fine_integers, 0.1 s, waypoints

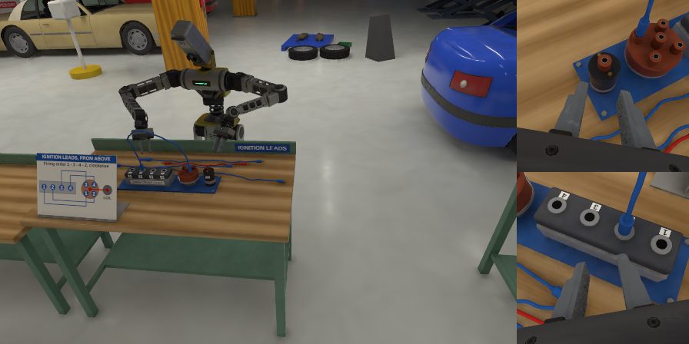R 566 -146 150, 55 38 -74, 68 -72 14, 31. L 512 256 181, 65 -23 -73, -45 -88 -13, 32. Base. Camera 1846 969 1013, -78 -29 -55, -31 95 -6
56587,-14571,15020,-25772,-11079,-10629,3117,51216,25591,18112,27711,-7354,11409,3227,0,0,0

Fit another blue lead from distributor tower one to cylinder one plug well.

56255,-13949,14539,-26083,-12036,-9812,3117,51052,27335,17324,28018,-8173,10732,3444,30,3,10
